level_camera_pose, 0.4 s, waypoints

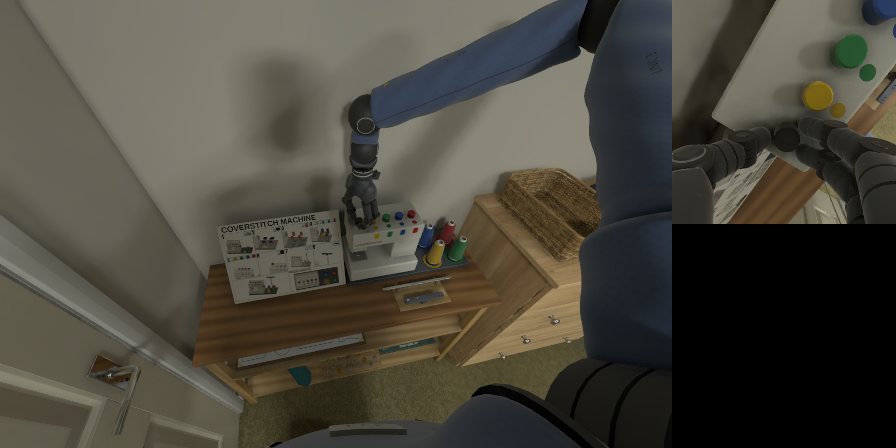R 75 603 619, 0 100 0, 66 0 -75, 26, tips 0 -25 177, 15 24 178, -15 24 178. Base. Camera 877, 0 71 70, 100 0 0
R519651405500600500566500425026t500500500i500500500m500500500 B500500500

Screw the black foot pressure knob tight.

R519651405499600500563500422016t500505500i500495500m500496500
